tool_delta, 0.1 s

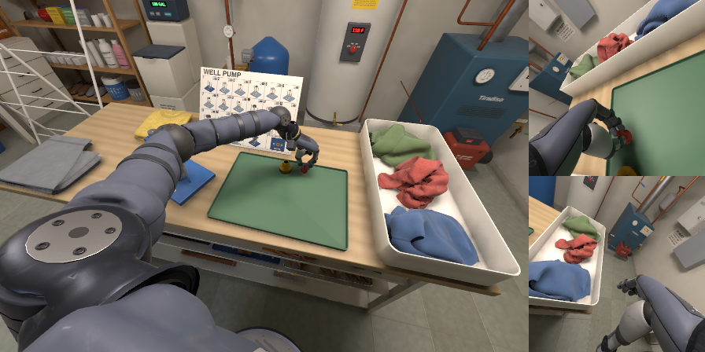R 536 312 107, 0 100 0, 59 0 81, 96, tips 15 -12 123, 21 106 124, 4 106 125, -13 107 122, -28 104 102. L 149 537 553, 0 100 0, -99 0 -13, 5, tips 16 -36 124, 23 -57 126, 7 -55 126, -10 -40 64, -21 -39 57. Base. Head 36 47. Camera 586, 0 73 68, 100 0 0

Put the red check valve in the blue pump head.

R500500500 L499509464500500499495t500493498i499503499m500504498r500500498l500499498 B500500500 E500500
